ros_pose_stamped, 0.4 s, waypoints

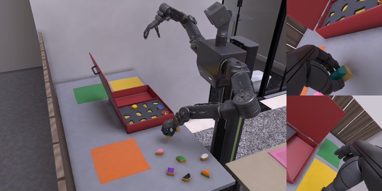R 352 -379 439, 0 0 -100, 100 0 0, 81, tips 13 -10 103, 18 89 104, 3 89 105, -11 90 102, -24 88 86. L 446 224 70, 0 0 -100, -78 62 0, 15, tips 13 -23 104, 20 -51 105, 5 -51 105, -8 -34 48, -18 -34 43. Base. Camera 860 1223 951, -22 -83 -51, -96 27 -2
right_pose: {position: {x: 0.3524, y: -0.3795, z: 0.4385}, orientation: {x: -0.707, y: -0.707, z: 0.001, w: 0.001}}
right_gripper: {position: 0.0806}
right_thumb: {thumb_x: 0.0125, thumb_y: -0.0103, thumb_z: 0.1033}
right_index: {index_x: 0.0178, index_y: 0.0890, index_z: 0.1043}
right_middle: {middle_x: 0.0033, middle_y: 0.0895, middle_z: 0.1053}
right_ring: {ring_x: -0.0105, ring_y: 0.0899, ring_z: 0.1022}
right_little: {little_x: -0.0237, little_y: 0.0878, little_z: 0.0858}
left_pose: {position: {x: 0.4464, y: 0.2243, z: 0.0699}, orientation: {x: 0.435, y: -0.900, z: 0.000, w: 0.000}}
left_gripper: {position: 0.0153}
left_thumb: {thumb_x: 0.0126, thumb_y: -0.0231, thumb_z: 0.1042}
left_index: {index_x: 0.0203, index_y: -0.0507, index_z: 0.1055}
left_middle: {middle_x: 0.0050, middle_y: -0.0513, middle_z: 0.1049}
left_ring: {ring_x: -0.0081, ring_y: -0.0342, ring_z: 0.0478}
left_little: {little_x: -0.0180, little_y: -0.0342, little_z: 0.0434}
base: {forward: 0.0000, left: 0.0000, turn_left: 0.000}

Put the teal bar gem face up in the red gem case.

right_pose: {position: {x: 0.3527, y: -0.3798, z: 0.4384}, orientation: {x: -0.707, y: -0.707, z: 0.000, w: 0.001}}
left_pose: {position: {x: 0.4625, y: 0.0710, z: 0.1345}, orientation: {x: 0.594, y: -0.805, z: 0.000, w: 0.002}}
left_gripper: {position: 0.0009}
left_thumb: {thumb_x: 0.0137, thumb_y: -0.0377, thumb_z: 0.1001}
left_index: {index_x: 0.0189, index_y: -0.0430, index_z: 0.1030}
left_middle: {middle_x: 0.0046, middle_y: -0.0444, middle_z: 0.1019}
left_ring: {ring_x: -0.0081, ring_y: -0.0343, ring_z: 0.0475}
left_little: {little_x: -0.0178, little_y: -0.0342, little_z: 0.0434}
